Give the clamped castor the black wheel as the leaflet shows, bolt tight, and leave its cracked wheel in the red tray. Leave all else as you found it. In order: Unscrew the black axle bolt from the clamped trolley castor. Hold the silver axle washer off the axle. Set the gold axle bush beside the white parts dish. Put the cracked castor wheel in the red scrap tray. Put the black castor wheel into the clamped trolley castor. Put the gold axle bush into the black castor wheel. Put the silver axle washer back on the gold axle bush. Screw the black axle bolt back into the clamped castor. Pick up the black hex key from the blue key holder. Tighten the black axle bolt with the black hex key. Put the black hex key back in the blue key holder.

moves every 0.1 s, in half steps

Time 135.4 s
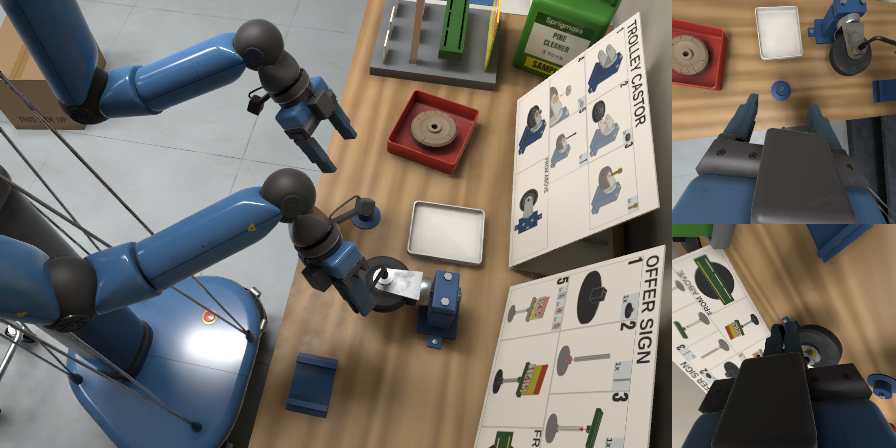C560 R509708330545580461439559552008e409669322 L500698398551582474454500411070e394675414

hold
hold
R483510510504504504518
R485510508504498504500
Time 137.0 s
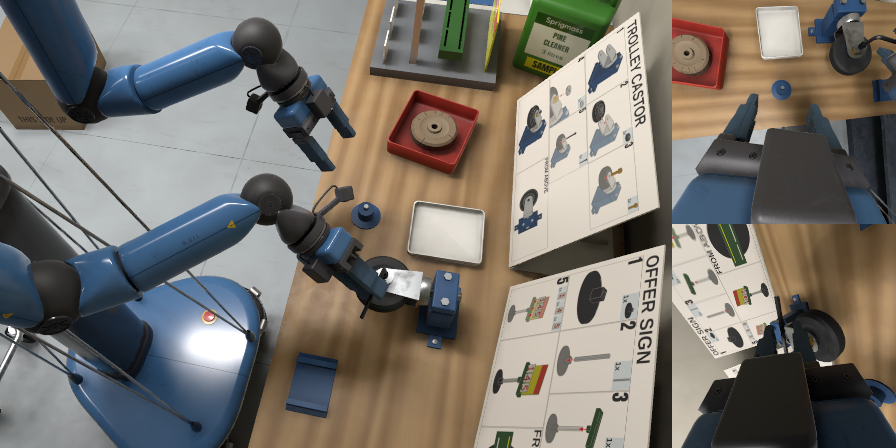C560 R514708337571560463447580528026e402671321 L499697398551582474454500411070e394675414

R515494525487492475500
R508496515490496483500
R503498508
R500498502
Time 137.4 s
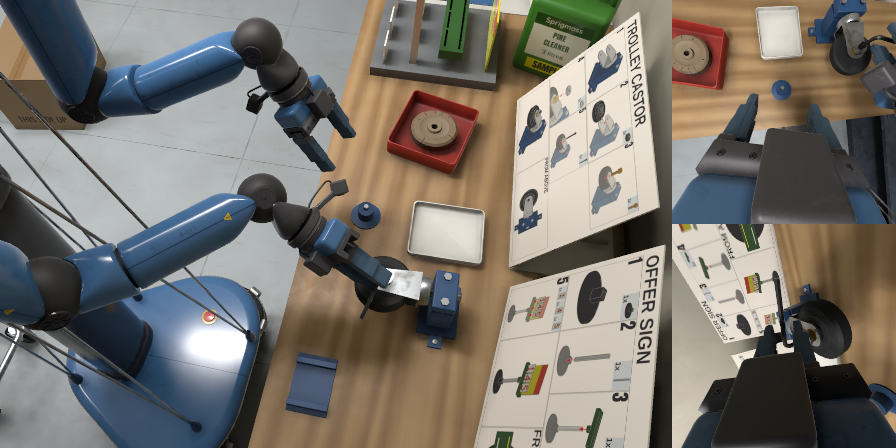C560 R516707340578550462455587522026e401671322 L499697398551582474454500411070e394675414

hold
hold
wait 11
R500500500500498500474
hold
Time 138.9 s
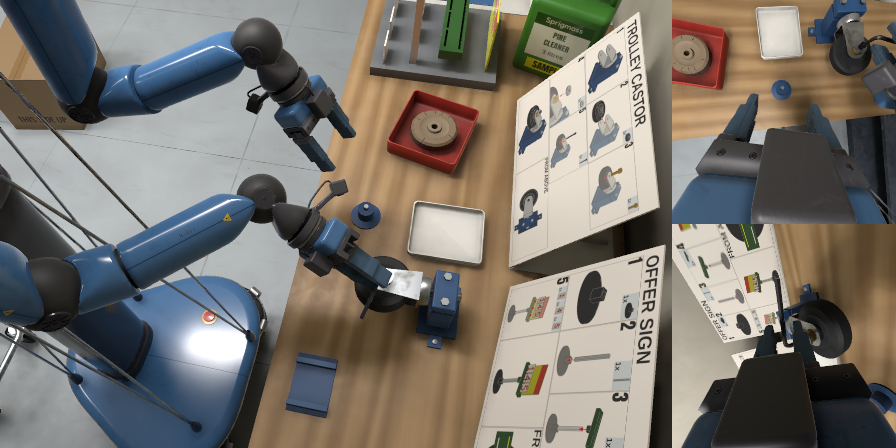C560 R516707340578550462455587522026e401671322 L499698398551582474454500411070e394675414

hold
hold
hold
hold
hold
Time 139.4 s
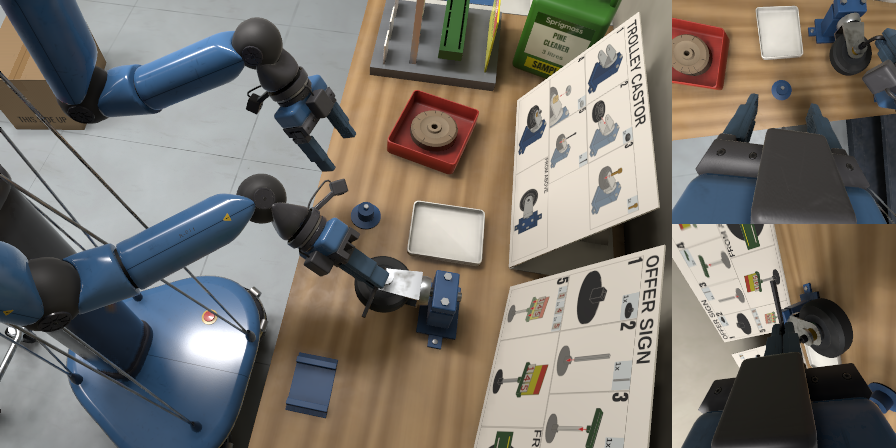C560 R516707340578550463455587522006e401671322 L499698398551582474454500411070e394675414

R498502498500502500500
R498500500
R500500500496504502500
R500498502496506502500
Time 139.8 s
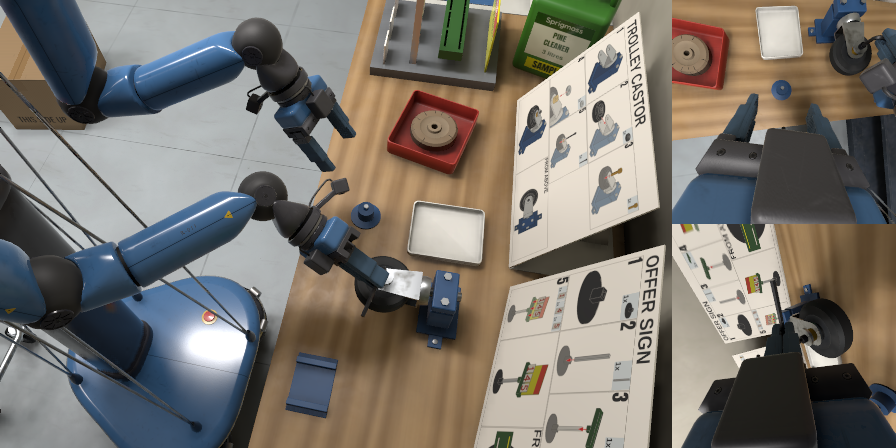C560 R516707340577550460455587522006e402671323 L499698398551582474454500411070e394675414

R500496502496506502500
R500492502
R500484500
R498478498498498502500
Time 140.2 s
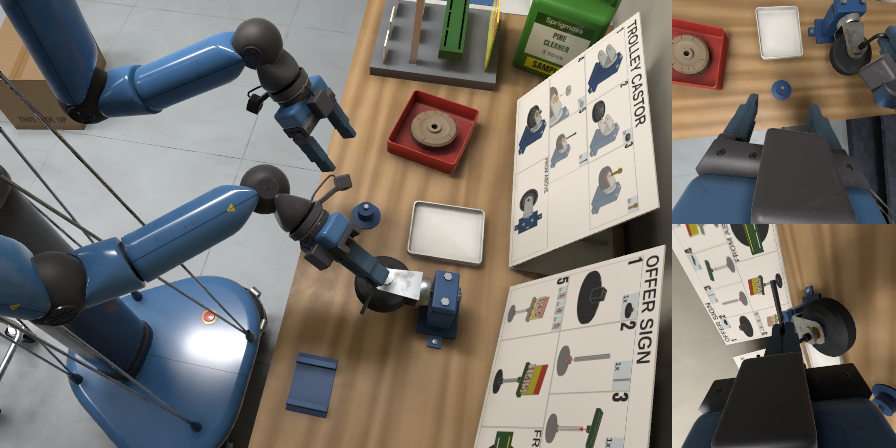C560 R516704340576550458455587521006e403670324 L499698398551582474454500411070e394675414

R493474493489490509500
R486472485478480516500
R477478476466468524500
R473488469455458531500
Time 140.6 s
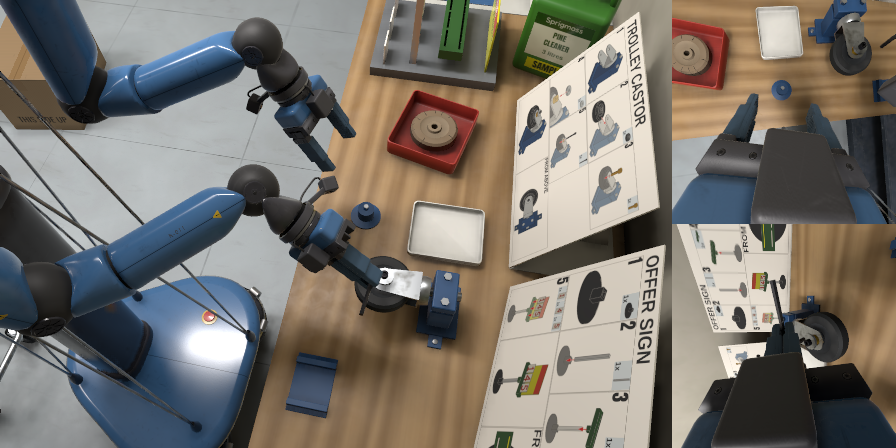C560 R512700337576553462441580494006e399672321 L499698398551582474454500411070e394675414

R470498465449452535500
R470506467448448538500
R470514467448448538500
R471520469448446538500
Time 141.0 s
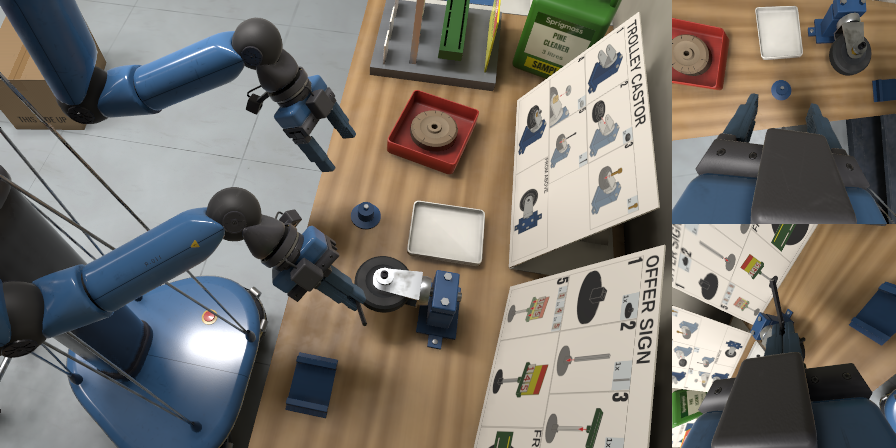C560 R506702329573561469435549443006e391674315 L499697398551582474454500411070e394675414

R471524469450446537500
R471524469449444535500
R471524469451442533500
R471524469451440531500
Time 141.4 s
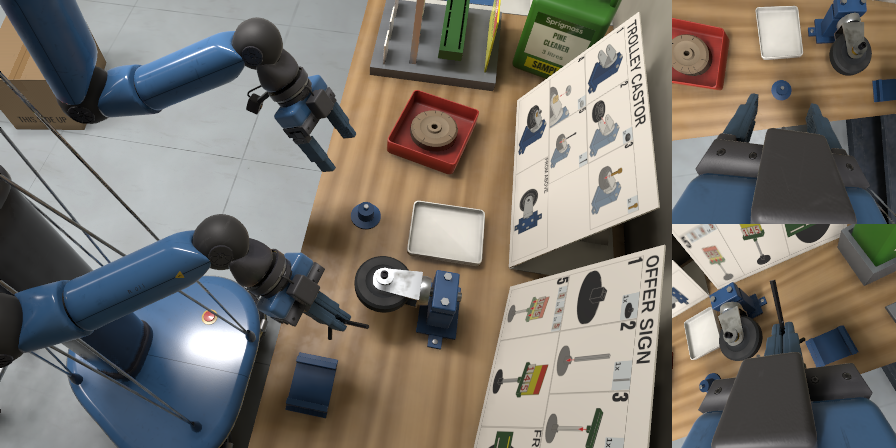C560 R499707322568569475461506408006e385675311 L499698398551582474454500411070e394675414

R470524467451440531500
R468524467453438529500
R469524469455436529500
R471524469455436527500
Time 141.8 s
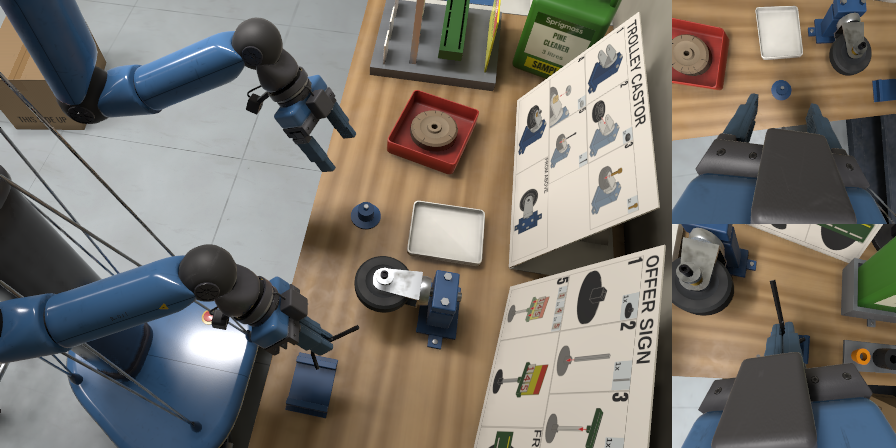C560 R493712315563576481509469405006e378675309 L499698398551582474454500411070e394675414

R471530471456434525500
R473532473458432524500
R475536474460430524500
R477538476462430522500
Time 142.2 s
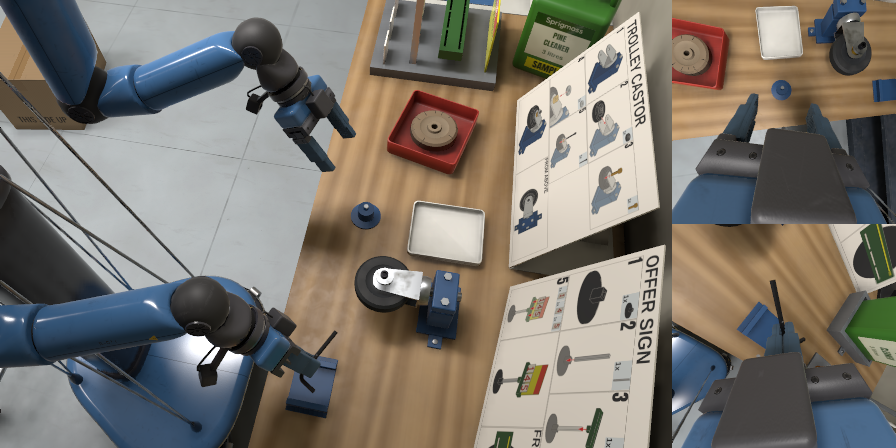C560 R487720309556582489559450437006e374675308 L499697398551582474454500411070e394675414

R480542480466432520500
R480544482472438517500
R484542486479452512500
R489538491485468508500
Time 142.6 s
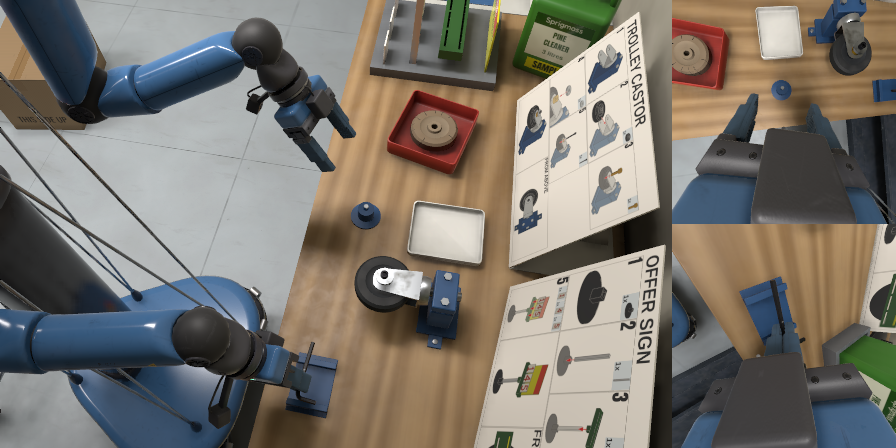C560 R483729306551586495583450477006e373675309 L499698398551582474454500411070e394675414

R494530497492484503500
R498520500
hold
R500502500500500500500
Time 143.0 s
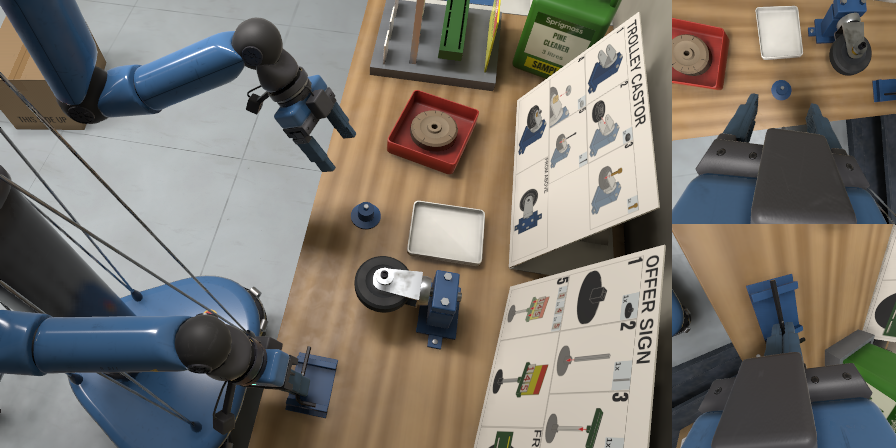C560 R483733305550586495584450482006e373675309 L499698398551582474454500411070e394675414

hold
hold
R500502500500498500500
R500506500
R498512500500500498500
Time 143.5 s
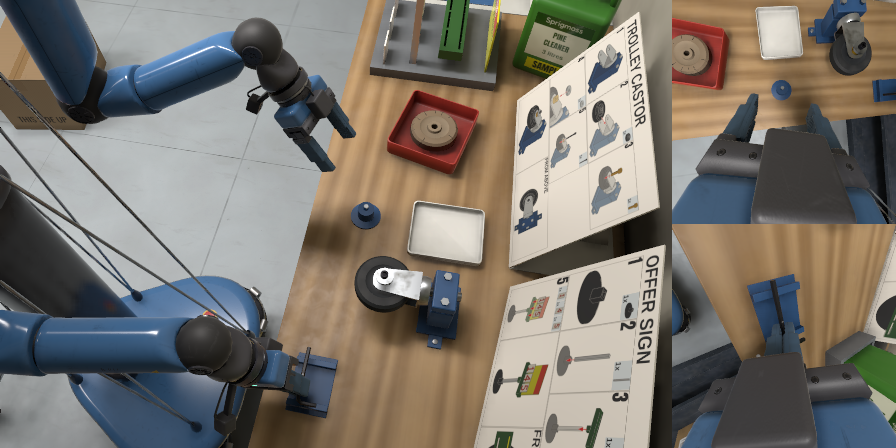C560 R483734305551586496584450482006e374675309 L499698398551582474454500411070e394675414

R498516500502500498500
R498516502502498498500
R500514500
R500508500
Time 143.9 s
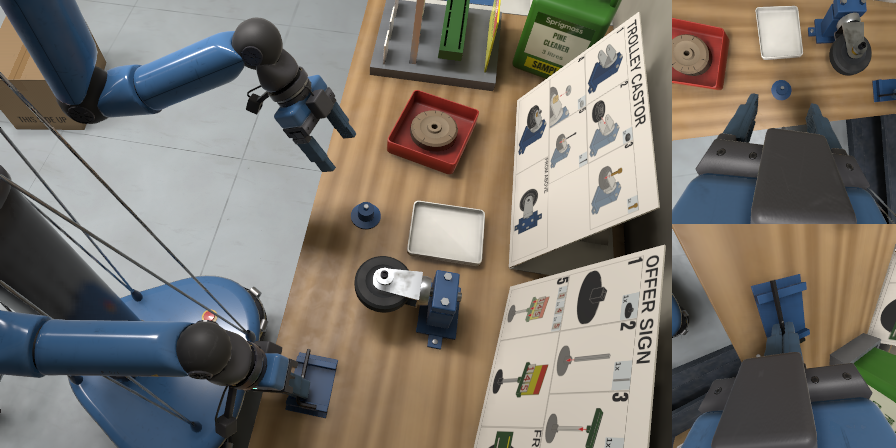C560 R483738306552586497584449483006e373675309 L499698398551582474454500411070e394675414

R500504500
hold
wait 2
R500500500500500500510
hold
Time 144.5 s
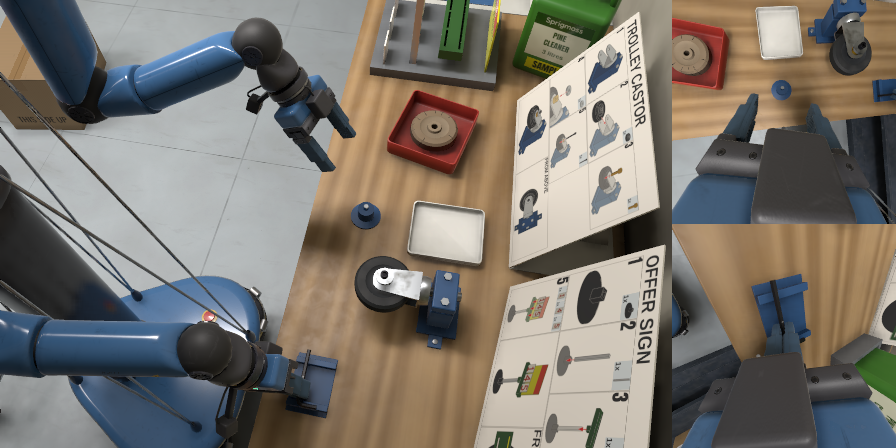C560 R483738306552586497584449482006e373675309 L499698398551582474454500411070e394675414

hold
hold
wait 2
R496500500
R494496501
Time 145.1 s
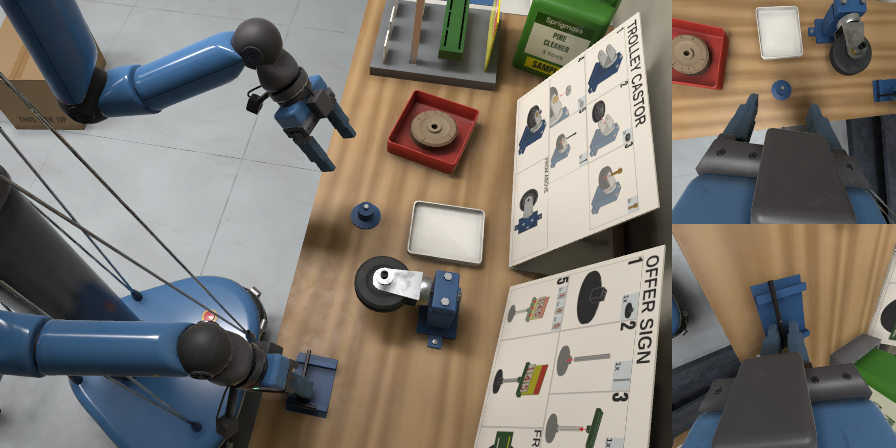C560 R483738306552586497584449483016e373675309 L499698398551582474454500411070e394675414

R490488501
R486476501
R484462502
R484448502498498498500
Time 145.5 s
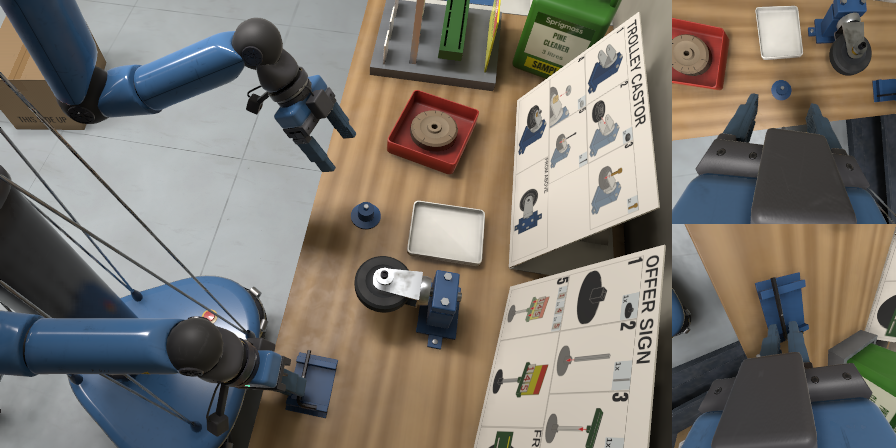C560 R480733306552586497584449482016e370675309 L499698398551582474454500411070e394675414

R486434501496498496500
R496422502495496494500
R504422502493496495500
R508428501493496495500
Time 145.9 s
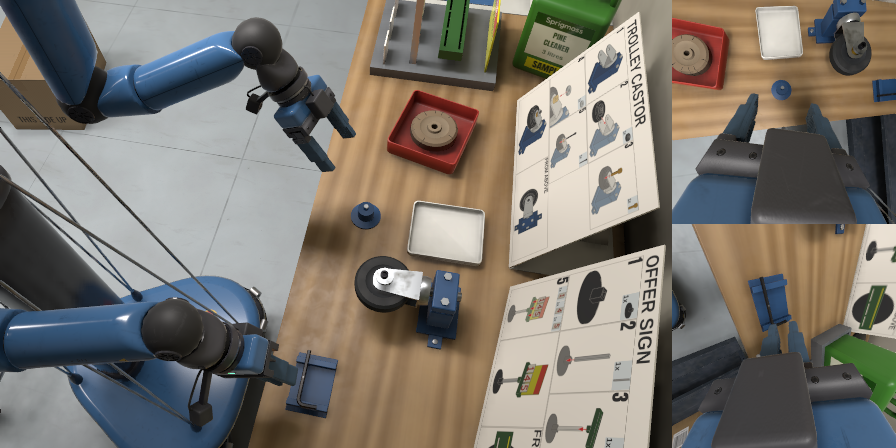C560 R478717306555584495583445487016e367674309 L499697398551582474454500411070e394675414

R510442501494496497500
R508460501496498496500
R504478502
R500492500
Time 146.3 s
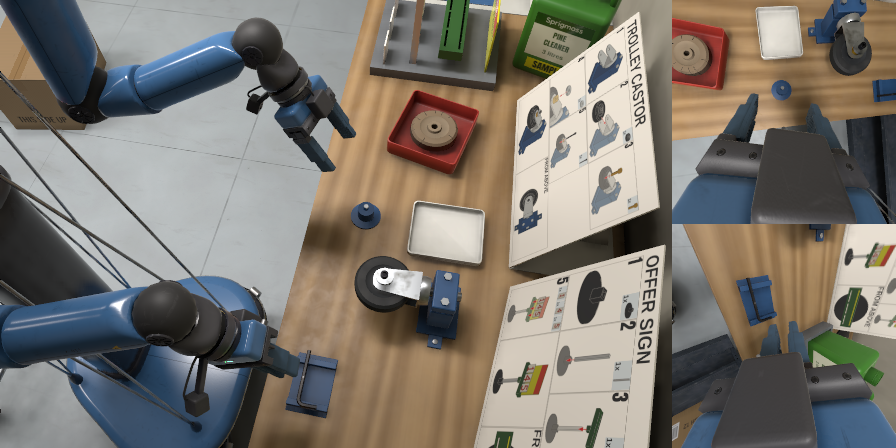C560 R480708307557582493581443490016e368675309 L499698398551582474454500411070e394675414

hold
hold
hold
hold
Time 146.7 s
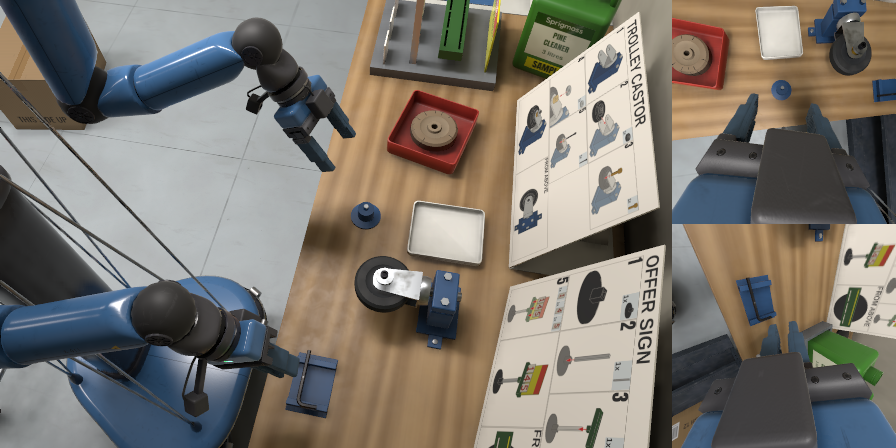C560 R480708306557582493581443490016e368675309 L499697398551582474454500411070e394675414

hold
hold
hold
hold
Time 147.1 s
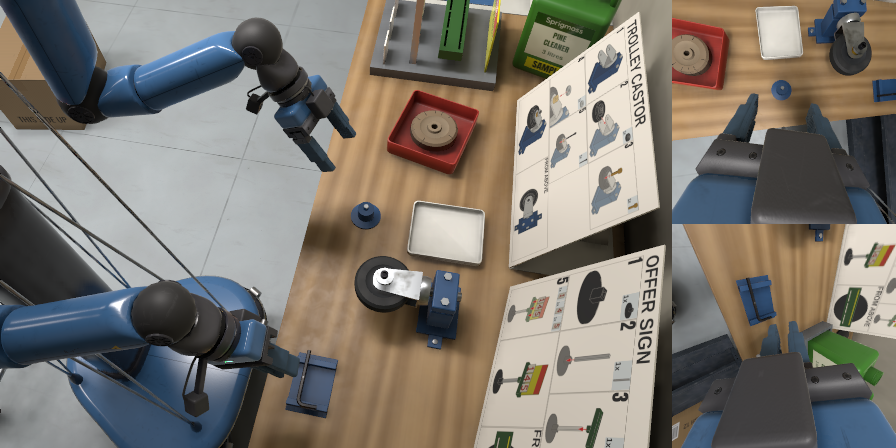C560 R480708306557582493581443490016e368675309 L499698398551582474454500411070e394675414

done
